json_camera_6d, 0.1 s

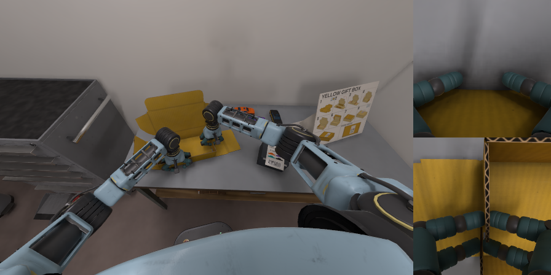R 26 28 725, 0 60 80, -96 22 -17, 0, tips 19 -3 108, 19 11 108, -19 6 110, -19 -8 110. L -138 142 674, 1 62 78, -96 22 -16, 39, tips 19 28 112, 19 -27 112, -19 -27 112, -19 26 111. Base. Head -12 53. Camera 623, 0 -60 -80
{"right": {"position": [0.026, 0.028, 0.725], "rotation": [0.279, 0.767, -0.578, -0.960, 0.224, -0.166], "gripper": 0.000, "thumb": [0.019, -0.003, 0.108], "index": [0.019, 0.011, 0.108], "middle": [-0.019, 0.006, 0.110], "ring": [-0.019, -0.008, 0.110]}, "left": {"position": [-0.138, 0.142, 0.674], "rotation": [0.276, 0.749, -0.602, -0.961, 0.223, -0.164], "gripper": 0.039, "thumb": [0.019, 0.028, 0.112], "index": [0.019, -0.027, 0.112], "middle": [-0.019, -0.027, 0.112], "ring": [-0.019, 0.026, 0.111]}, "base": [0.000, 0.000, 0.000], "head": [-0.214, 0.927]}

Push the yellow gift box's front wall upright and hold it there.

{"right": {"position": [0.026, 0.032, 0.733], "rotation": [0.278, 0.767, -0.578, -0.961, 0.225, -0.164], "gripper": 0.000, "thumb": [0.019, 0.001, 0.105], "index": [0.019, 0.005, 0.104], "middle": [-0.019, -0.004, 0.102], "ring": [-0.019, 0.003, 0.102]}, "left": {"position": [-0.138, 0.145, 0.678], "rotation": [0.275, 0.736, -0.619, -0.961, 0.222, -0.163], "gripper": 0.039, "thumb": [0.019, 0.028, 0.112], "index": [0.019, -0.027, 0.112], "middle": [-0.019, -0.037, 0.116], "ring": [-0.019, 0.037, 0.116]}, "base": [0.000, 0.000, 0.000], "head": [-0.214, 0.926]}
